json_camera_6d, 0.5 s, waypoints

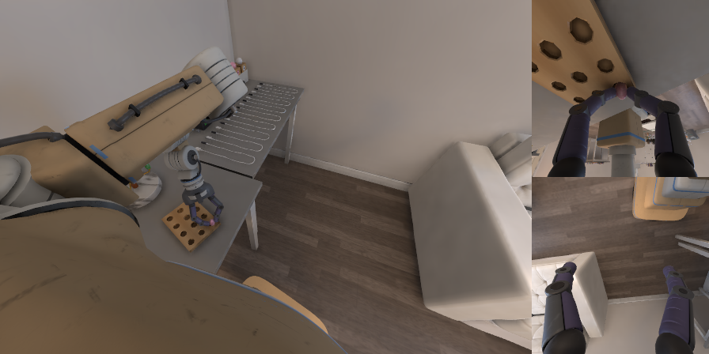R 487 187 213, 0 64 77, -85 -41 34, 126, tips 0 -74 146, 0 74 147. L -187 148 600, 17 85 50, 89 -35 29, 12, tips 0 16 145, 0 -12 146. Base. Head 32 50. Camera 586, 0 -64 -77
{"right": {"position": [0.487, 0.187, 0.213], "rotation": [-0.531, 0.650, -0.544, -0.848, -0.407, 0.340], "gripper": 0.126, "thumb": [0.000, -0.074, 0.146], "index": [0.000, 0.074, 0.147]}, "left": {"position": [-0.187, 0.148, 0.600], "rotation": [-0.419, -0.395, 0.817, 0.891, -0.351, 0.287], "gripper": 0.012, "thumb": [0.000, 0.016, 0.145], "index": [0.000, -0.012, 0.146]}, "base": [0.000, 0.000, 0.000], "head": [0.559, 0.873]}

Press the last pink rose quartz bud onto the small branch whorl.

{"right": {"position": [0.487, 0.187, 0.213], "rotation": [-0.531, 0.650, -0.544, -0.848, -0.406, 0.341], "gripper": 0.126, "thumb": [0.000, -0.074, 0.146], "index": [0.000, 0.074, 0.147]}, "left": {"position": [-0.189, 0.136, 0.586], "rotation": [-0.405, -0.400, 0.822, 0.899, -0.338, 0.279], "gripper": 0.000, "thumb": [0.000, 0.007, 0.142], "index": [0.000, 0.002, 0.140]}, "base": [0.000, 0.000, 0.000], "head": [0.557, 0.873]}
